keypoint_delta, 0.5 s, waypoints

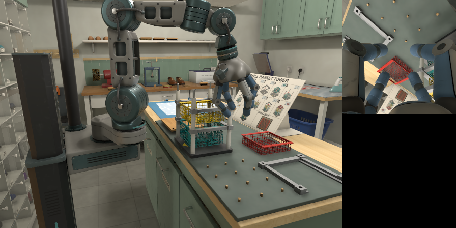R 212 169 688, 27 96 4, -26 3 96, 61, tips 0 -40 158, 40 0 157, 0 40 158, -40 0 157. Base. Camera 391, 0 26 96, 100 1 0

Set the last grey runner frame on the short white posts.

R626587507511500526442511474t500500500i501500500m500500500r500500500 B500500500
